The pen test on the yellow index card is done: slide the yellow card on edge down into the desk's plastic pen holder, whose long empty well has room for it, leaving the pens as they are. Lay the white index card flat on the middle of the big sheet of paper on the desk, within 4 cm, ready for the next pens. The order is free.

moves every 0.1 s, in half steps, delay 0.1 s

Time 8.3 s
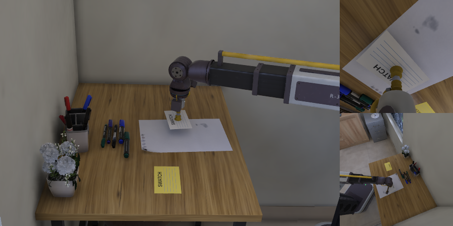C529 R516689572500600500595500470000e539639563

R516542473
R506534487500500500530
R501520496
hold
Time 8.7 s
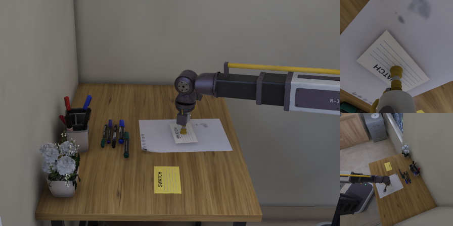C529 R520697566500600500595500470000e543646558

hold
hold
hold
hold
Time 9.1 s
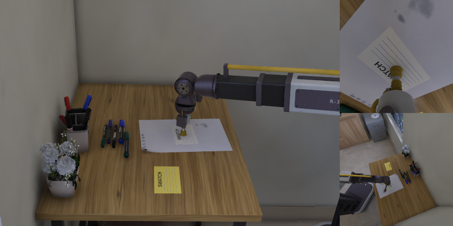C529 R520698566500600500595500470040e543647557

R499474490
R496446476
R492432447
R488440419
R482454393
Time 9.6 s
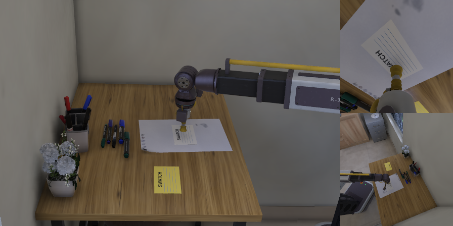C529 R519690561500600500595500470040e542640553

R481472386
R481486384
R481498384
R481508386
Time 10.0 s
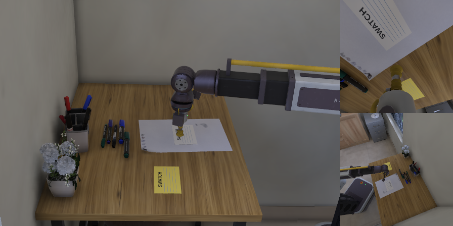C529 R515683539500600501595500470040e540634535

R482518393
R485526415
R491528439
R495520466
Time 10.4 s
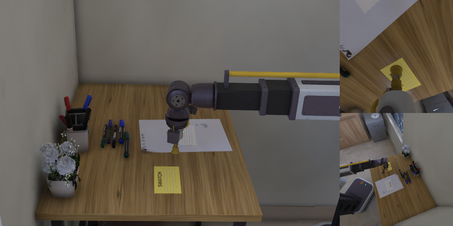C529 R512686519500600501595500470040e536637518

hold
hold
hold
hold
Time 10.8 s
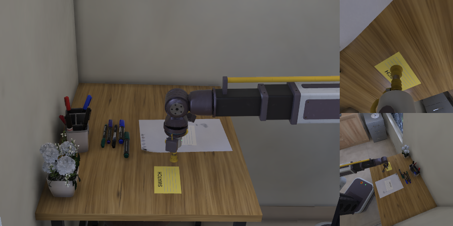C529 R511689514500600500595500470040e536639514

hold
hold
hold
hold
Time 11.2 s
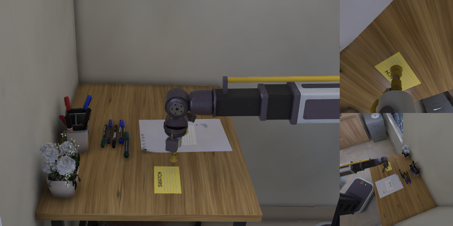C529 R511689515500600500595500470040e536639514

hold
hold
hold
hold
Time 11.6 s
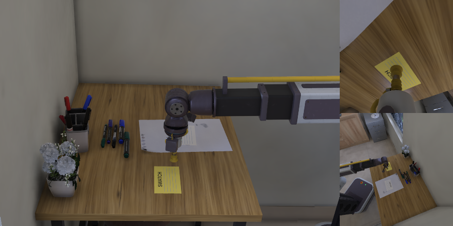C529 R511689515500600500595500470040e536639514

hold
hold
R502518500
R502536498
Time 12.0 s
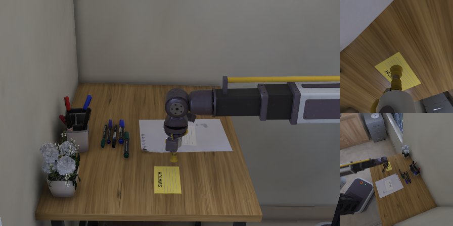C529 R511689515500600500595500470040e536639514

R502544498
R500538498
R500528500
R500518500
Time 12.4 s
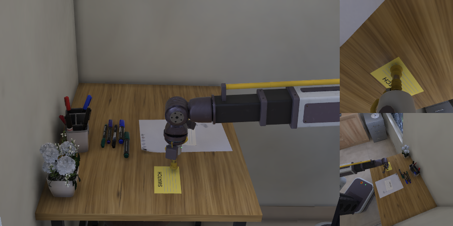C529 R511696514500600500595500470040e536645514

R500510500
hold
hold
R500500500500500500460
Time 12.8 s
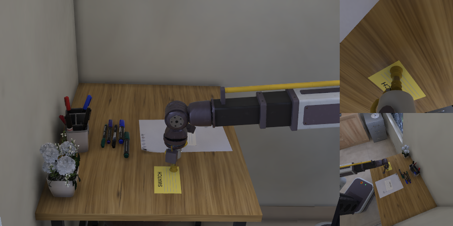C529 R511698514500600500595500470040e536647514

hold
hold
hold
hold
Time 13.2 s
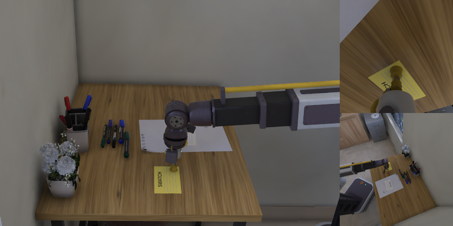C529 R511698514500600500595500470000e536647514

hold
hold
hold
R502474500501500506500
